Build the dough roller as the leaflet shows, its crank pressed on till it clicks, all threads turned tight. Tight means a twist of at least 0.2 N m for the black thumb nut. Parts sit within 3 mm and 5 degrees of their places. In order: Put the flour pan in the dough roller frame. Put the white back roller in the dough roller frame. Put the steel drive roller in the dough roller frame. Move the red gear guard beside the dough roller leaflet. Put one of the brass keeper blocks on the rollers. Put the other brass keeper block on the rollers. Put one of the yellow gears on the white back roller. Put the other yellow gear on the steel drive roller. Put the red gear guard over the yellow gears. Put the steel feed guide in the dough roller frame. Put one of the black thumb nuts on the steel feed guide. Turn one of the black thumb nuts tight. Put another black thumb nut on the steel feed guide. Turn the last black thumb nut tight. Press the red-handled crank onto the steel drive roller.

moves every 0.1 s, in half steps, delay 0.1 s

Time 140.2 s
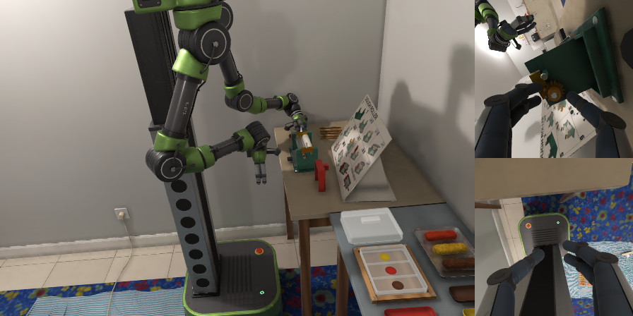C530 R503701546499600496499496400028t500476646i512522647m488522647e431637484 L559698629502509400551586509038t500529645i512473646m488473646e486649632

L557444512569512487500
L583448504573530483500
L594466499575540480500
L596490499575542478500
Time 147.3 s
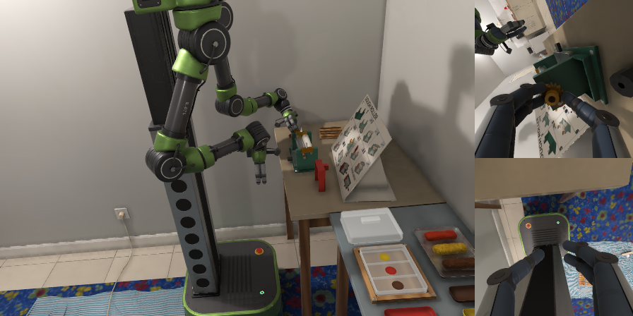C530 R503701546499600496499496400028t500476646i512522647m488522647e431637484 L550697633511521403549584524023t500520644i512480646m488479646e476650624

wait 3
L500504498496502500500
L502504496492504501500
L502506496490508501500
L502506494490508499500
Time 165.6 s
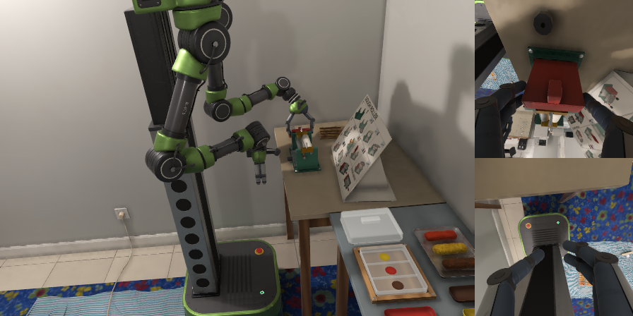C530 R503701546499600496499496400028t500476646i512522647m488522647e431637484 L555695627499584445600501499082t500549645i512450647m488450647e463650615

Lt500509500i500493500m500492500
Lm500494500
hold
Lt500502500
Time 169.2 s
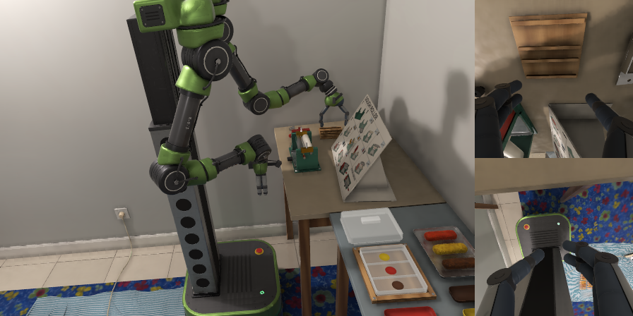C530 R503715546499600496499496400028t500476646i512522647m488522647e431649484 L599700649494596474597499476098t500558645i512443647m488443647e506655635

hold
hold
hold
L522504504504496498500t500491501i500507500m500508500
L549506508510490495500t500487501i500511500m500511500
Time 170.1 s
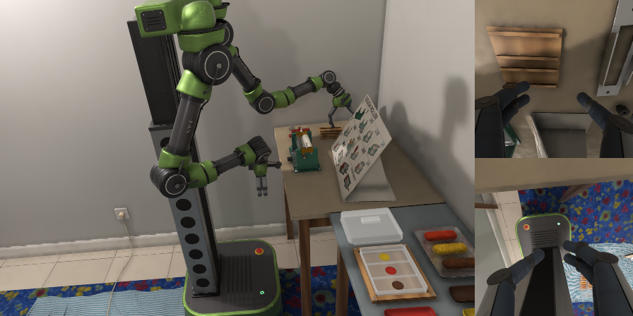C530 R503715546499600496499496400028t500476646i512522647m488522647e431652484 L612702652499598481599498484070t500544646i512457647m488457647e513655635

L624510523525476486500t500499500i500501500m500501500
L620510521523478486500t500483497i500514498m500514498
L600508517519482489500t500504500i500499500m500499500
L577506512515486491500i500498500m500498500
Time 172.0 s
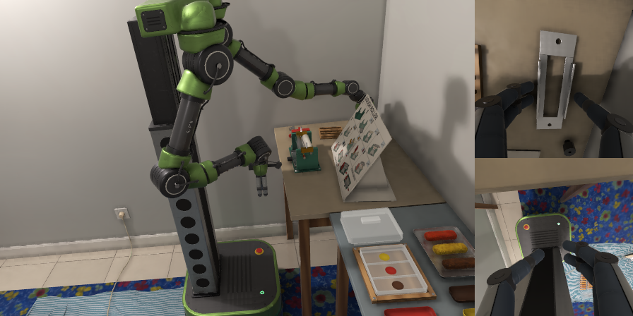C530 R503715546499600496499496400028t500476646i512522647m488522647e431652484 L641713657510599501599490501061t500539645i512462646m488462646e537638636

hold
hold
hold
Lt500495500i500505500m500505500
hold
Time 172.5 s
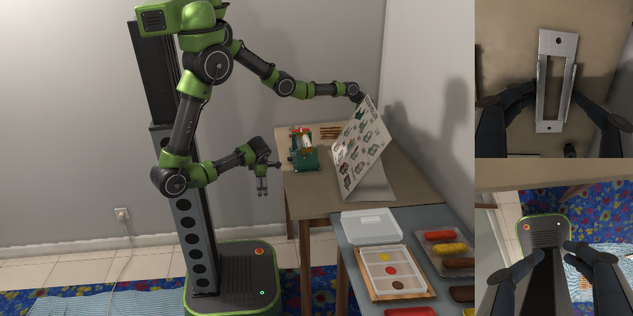C530 R503715546499600496499496400028t500476646i512522647m488522647e431652484 L641714657510599501599490501061t500539645i512461646m488461646e538637637

Lt500495500i500505500
Lt500495500i500505500m500505500
Lt500495500i500505500m500505500
Lt500501500i500505500m500505500
Lt500496500i500503500m500502500
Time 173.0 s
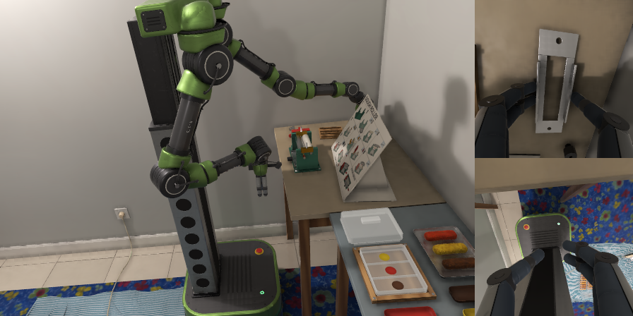C530 R503715546499600496499496400028t500476646i512522647m488522647e431652484 L641714657510599501599490501050t500535645i512468647m488467646e538638637

Lt500487497i500509498m500508498
Lt500478494i500514497m500514497
Lt500477493i500516496m500516496
Li500518496m500517496
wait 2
R481514517 L500482500
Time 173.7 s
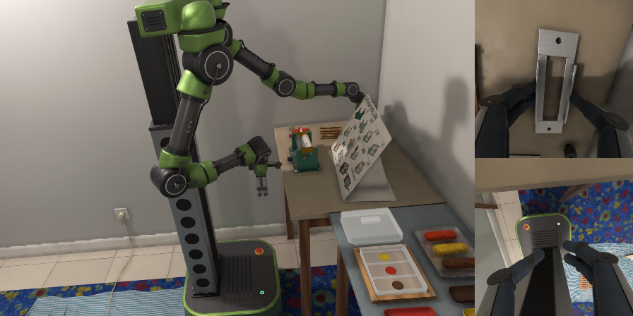C530 R503715546499600496499496400028t500476646i512522647m488522647e431652484 L641714657510599501599490501046t500531645i512468646m488468646e538637637

R461528537 L498462500500502498500
R436542559 L492432497504506498500
R425550572 L477412492510512499500
R427546570 L447402482524524500500
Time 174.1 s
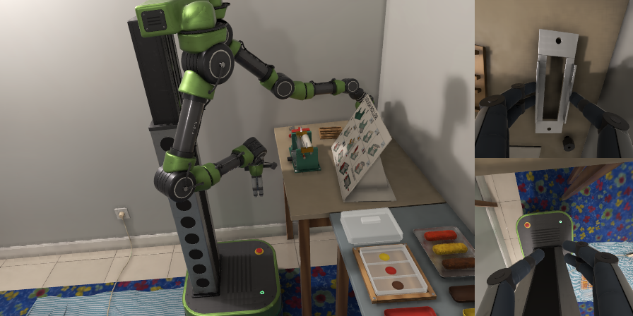C530 R497720551499600496499496400028t500476646i512522647m488522647e436651477 L641708657511599502599489499046t500531645i512468646m488468646e536639636

R440538557 L418402474540538501500
R459524537 L399402467552550502500
R477514518 L395402464562558501500
L401402465566564501500
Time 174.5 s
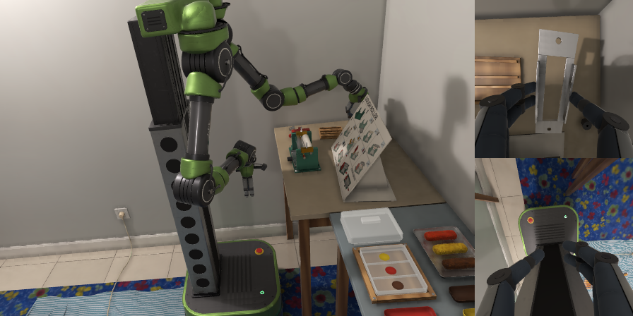C530 R488725560499600496499496400028t500476646i512522647m488522647e452653468 L629693653513597520597492477046t500531645i512468646m488468646e523650631

L411406464568566503500
R498502500 L419408466570568503500
L421410468570566503500
L423412468572566503500
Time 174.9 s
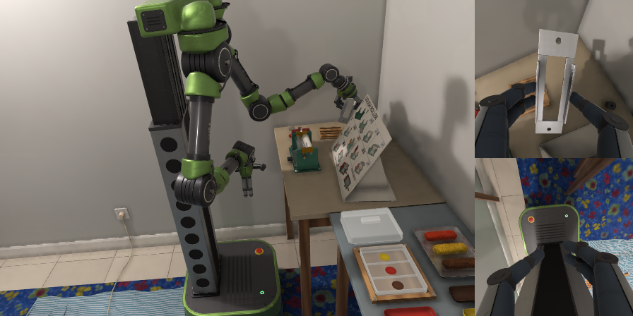C530 R488725561499600496499496400028t500476646i512522647m488522647e453653468 L615677649525584548582508444046t500531645i512468646m488468646e508658625

L426412469572566503500
L436416471572568503500
L450420470572568503500
L473430466570566503500
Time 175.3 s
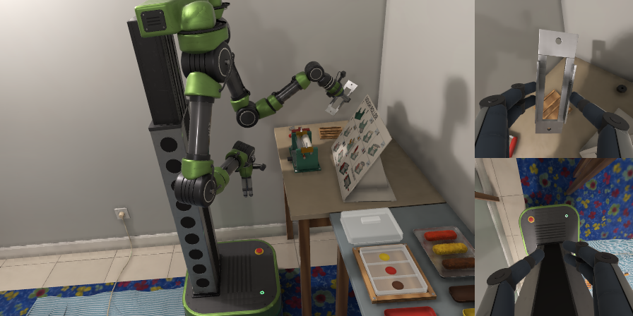C530 R488725561499600496499496400028t500476646i512522647m488522647e453653468 L605663645545562564558535426046t500531645i512468646m488468646e495663621

L493436460570566501500
L513444453570564501500
L522450446572564501500
L525454438572564501500
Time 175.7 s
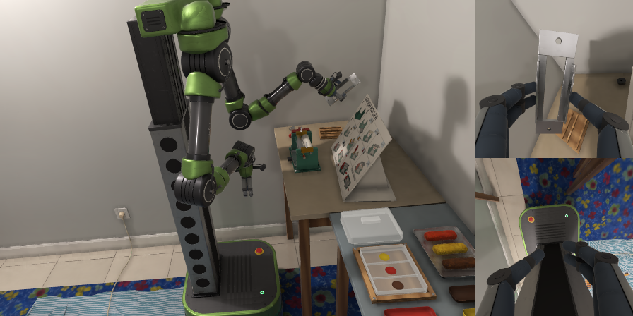C530 R488725561499600496499496400028t500476646i512522647m488522647e453653468 L604652638569537563530564429046t500531645i512468646m488468646e487664620

L525458430572564501500
L520462422572564503500
L518468416572564503500
L511474411572564503500
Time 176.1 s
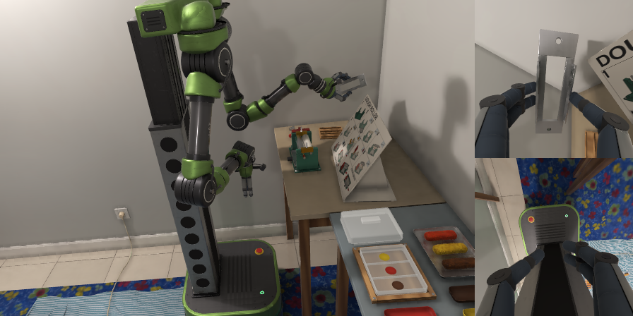C530 R488725561499600496499496400028t500476646i512522647m488522647e453653468 L609645627588516545508588453046t500531645i512468646m488468646e485665619

L508480413568562501500
L503486434550546500500
hold
L499498486512510501500
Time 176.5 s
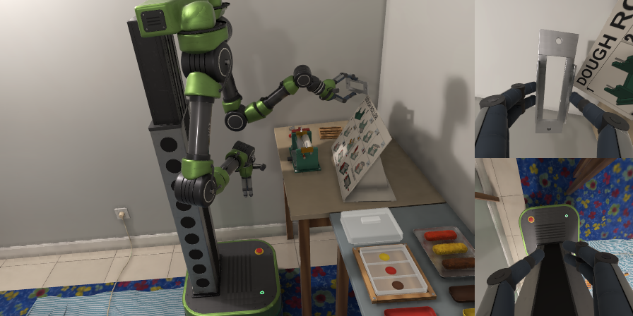C530 R488725561499600496499496400028t500476646i512522647m488522647e453653468 L611641614598505520498599485046t500531645i512468646m488468646e483665619

hold
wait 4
R498502502
hold
hold
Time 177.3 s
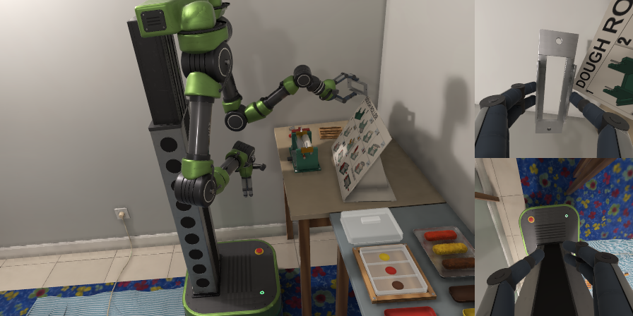C530 R488725561499600496499496400028t500476646i512522647m488522647e453653468 L611641613598505517497599488046t500531645i512468646m488468646e483665619

R498502502
hold
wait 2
L496498468522520500500
L493498438544538501500
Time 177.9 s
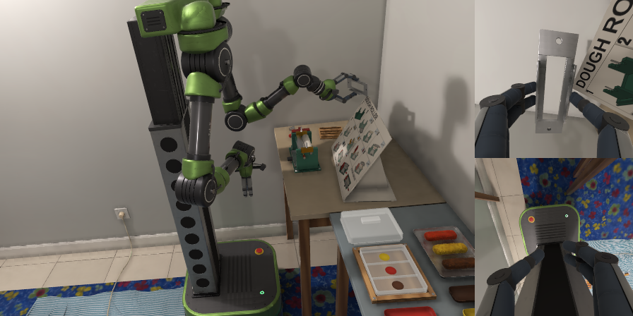C530 R488725561499600496499496400028t500476646i512522647m488522647e454653468 L611641613598505517497599488046t500531645i512468646m488468646e483665619

L488500413564554501500
L481504407572560501500
L475510406574562503500
L469516408574562503500
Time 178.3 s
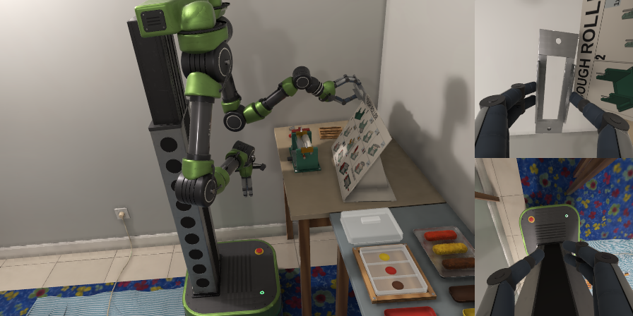C530 R488725561499600496499496400028t500476646i512522647m488522647e454653468 L610641601600504495497598517046t500531645i512468646m488468646e482665618

L463524412574562503500
L460530417574562503500
L454534423574562503500
L451538429575560505500
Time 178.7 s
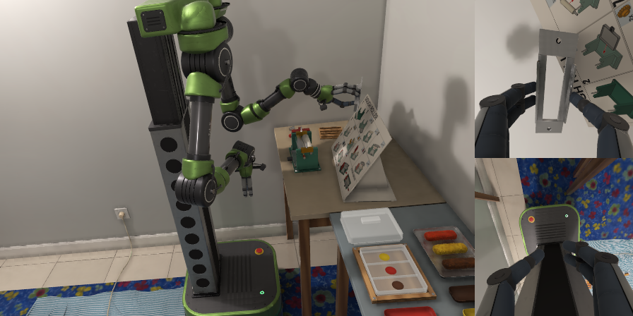C530 R488725561499600496499496400028t500476646i512522647m488522647e454653468 L604644586593514465508583555046t500531645i512468646m488468646e480665618

L447542440577560504500
L446546448577560504500
L443548458576560502500
L441548464576560502500
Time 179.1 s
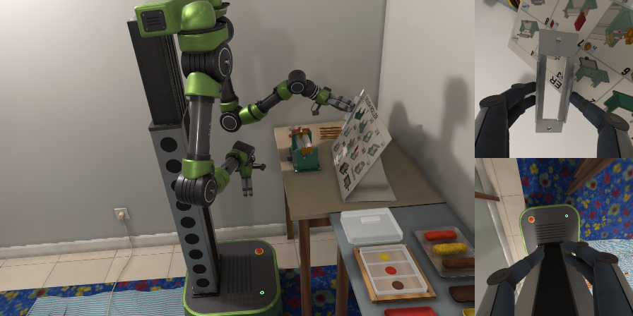C530 R488725561499600496499496400028t500476646i512522647m488522647e454653468 L596651575577535446529555578046t500531645i512468646m488468646e478665618

L440548474576558502500
L441548484576558502500
L441546494578556502500
R500502500 L444544502579556504500
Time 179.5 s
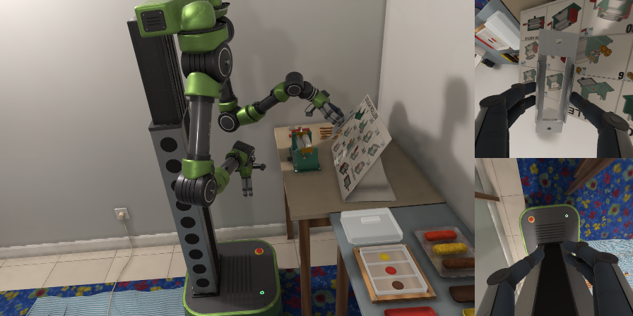C530 R488725561499600496499496400028t500476646i512522647m488522647e454653468 L587659570558560444555522581046t500531645i512468646m488468646e477665619

L447540512579556504500
L449536518579556504500
L452530526578556502500
L456524531580554502500
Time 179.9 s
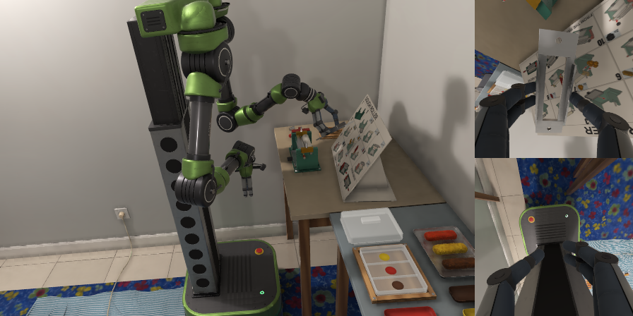C530 R488725561499600496499496400028t500476646i512522647m488522647e454653468 L578666572541582460578491562046t500531645i512468646m488468646e475665619

L463516537578552502500
L467510539576550502500
L474504534564542501500
L482502527550532500500
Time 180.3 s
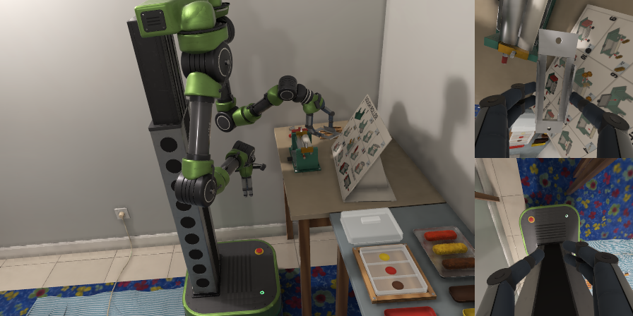C530 R488725561499600496499496400028t500476646i512522647m488522647e454653468 L571670578533594488592472529046t500531645i512468646m488468646e474665620

L489500517530520500500
L493500509516510501500
L496500504
hold
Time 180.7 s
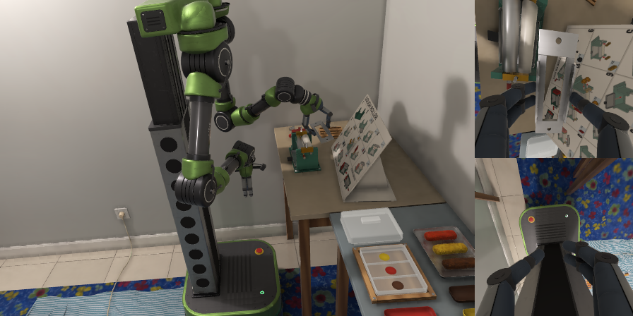C530 R488725561499600496499496400028t500476646i512522647m488522647e454653468 L569670581532595505594468508046t500531645i512468646m488468646e473665620

hold
hold
B501503500
B506512500
B512526499
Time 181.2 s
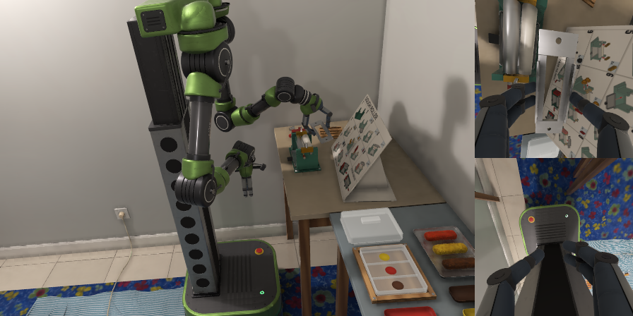C530 R488725561499600496499496400028t500477646i512522647m488522647e454653469 L569670582532595505594468508046t500531645i512468646m488468646e473665621

Lt500480495i500519495m500518496 B519540499
B523550499
B526556499
B527557498
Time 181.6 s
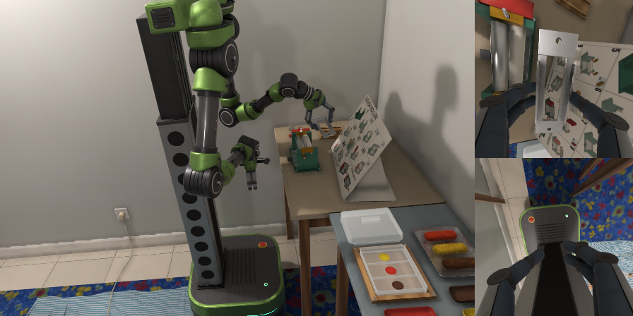C530 R494725575499600497499497400028t500476646i512522647m488522647e460654483 L575670596532595505594468508046t500531645i512468646m488468646e480665635

B526554498
B522548499
B517538499
B512525499
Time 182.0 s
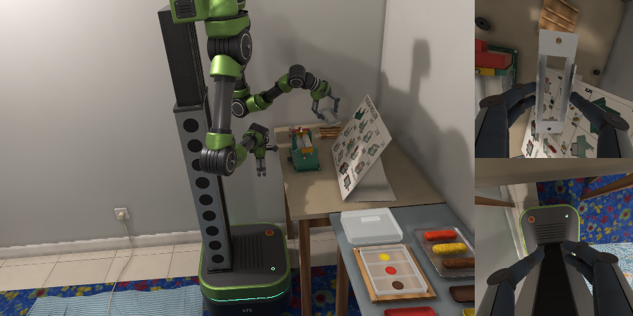C530 R505726599499600495499495400028t500476646i512522647m488522647e469653505 L587670620531595504595468508046t500531645i512468646m488468646e491665657

B506511500
hold
hold
hold
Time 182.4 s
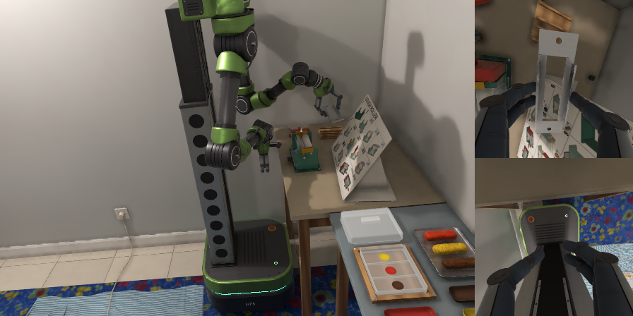C530 R508725604499600496499496400028t500476646i512522647m488522647e472652510 L590670625532595505595468507046t500531645i512468646m488468646e495665663

hold
hold
hold
hold
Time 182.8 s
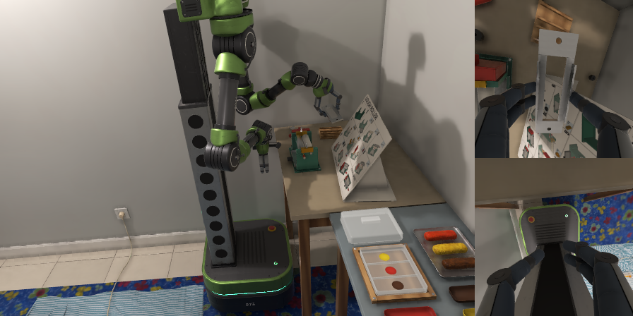C530 R508725605499600496499496400028t500476646i512522647m488522647e472653511 L590670625532595505595468507046t500531645i512468646m488468646e495665663

hold
hold
hold
hold
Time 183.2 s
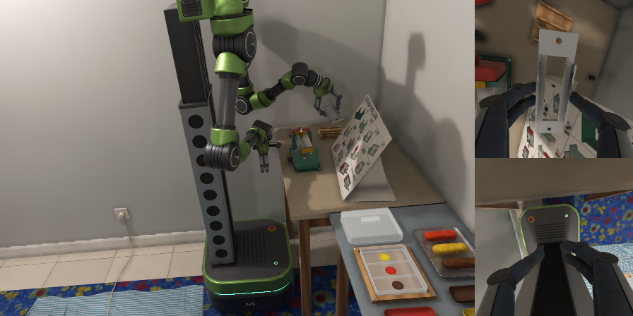C530 R508725604499600496499496400028t500476646i512522647m488522647e472653511 L590670625532595505595468507046t500531645i512468646m488468646e495665663

L479506484500502504500
L455510467499504508500
L428518447499506512500
L409522435497506516500
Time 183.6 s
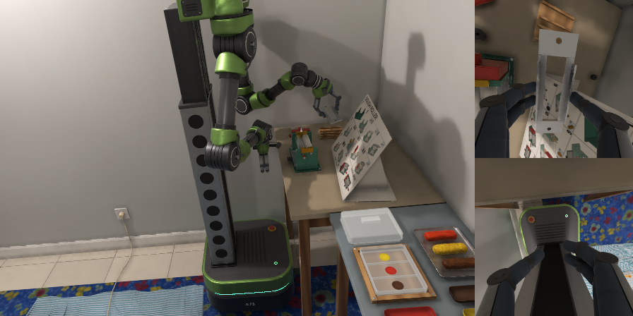C530 R508725605499600496499496400028t500476646i512522647m488522647e472653511 L587671623530595505595470507046t500531645i512468646m488468646e494665663

L396526425497508518500
L390526422497508520500
L392526422497508520500
L396524425497508520500
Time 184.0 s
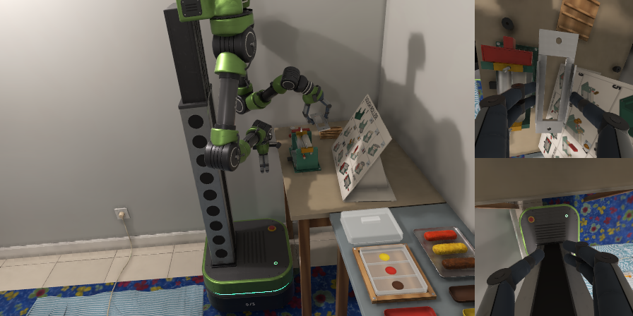C530 R508725605499600496499496400028t500476646i512522647m488522647e472653511 L572674612522598502598478503046t500531645i512468646m488468646e493665665

L413522438497506518500
L432518451497504514500
L458512469
hold
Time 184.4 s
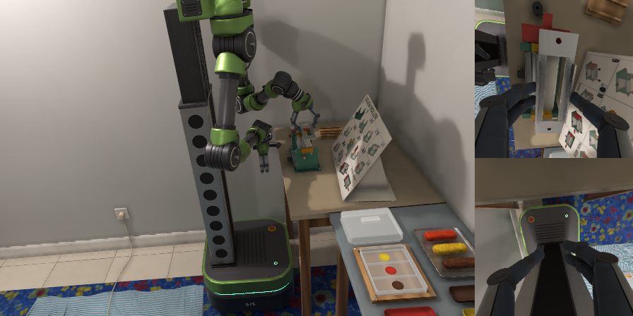C530 R508725604499600496499496400028t500476646i512522647m488522647e472653511 L557678602513599501599487500046t500531645i512468646m488468646e493665665

hold
hold
hold
hold
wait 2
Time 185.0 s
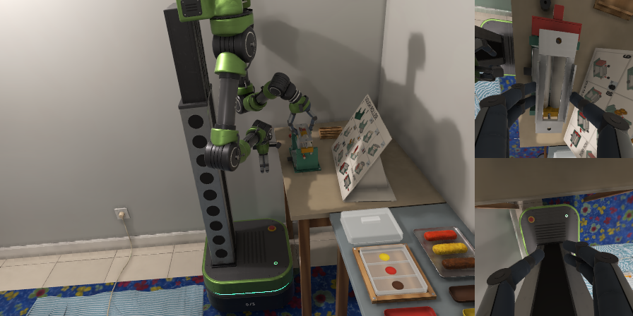C530 R508725605499600496499496400028t500476646i512522647m488522647e472653511 L555679600511599500599489500046t500531645i512468646m488468646e493665665

hold
hold
hold
L500500496
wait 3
L500506496502500502500
L500512498502500504500
L502516498
L500516498
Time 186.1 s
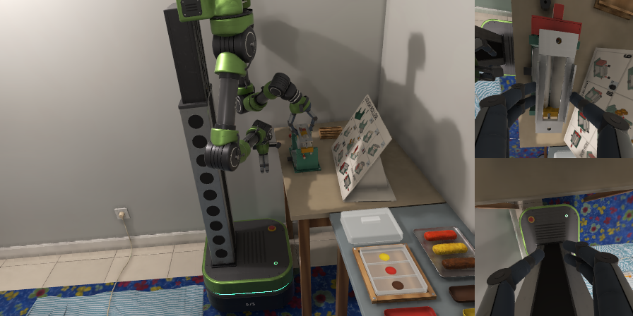C530 R508725605499600496499496400028t500476646i512522647m488522647e472653511 L555679600510600500600490500046t500531645i512468646m488468646e493665664

L500516498
L498516498
hold
hold
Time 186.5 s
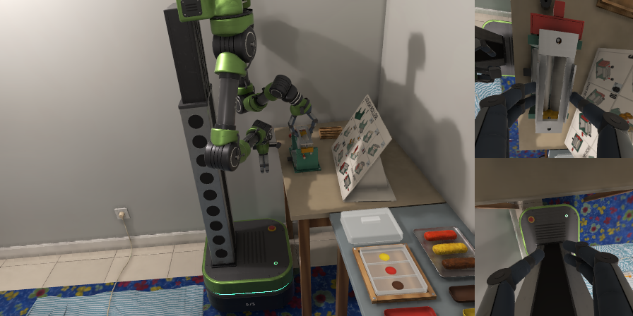C530 R508725605499600496499496400028t500476646i512522647m488522647e472653511 L555682600509600501600491499046t500532645i512468646m488468646e493665665

L500504496
hold
hold
hold
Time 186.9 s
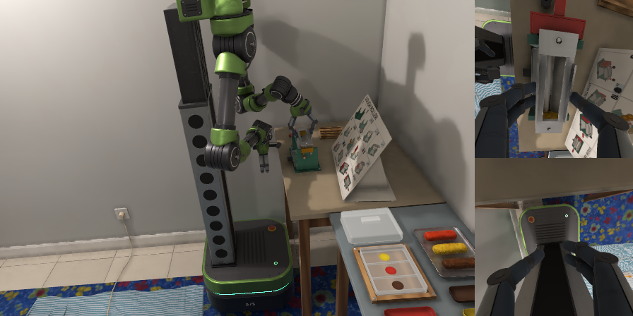C530 R508725605499600496499496400028t500476646i512522647m488522647e472653511 L555683600509600501600491500046t500532645i512468646m488468646e493665665

L500510498
L498518498
L498526498
L498526498
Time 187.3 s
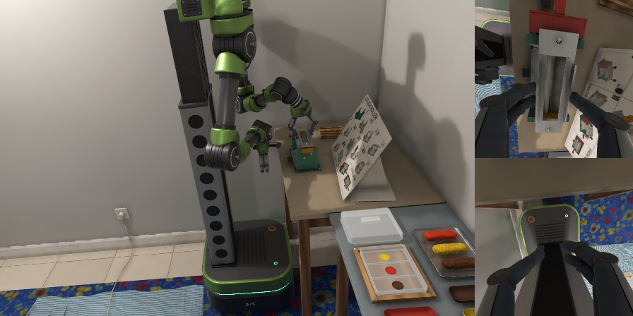C530 R508725605499600496499496400028t500476646i512522647m488522647e472653511 L555684600509600501600491500046t500532645i512468646m488468646e493665665

L500520498
hold
hold
hold
Lt500490498i500510498m500509498
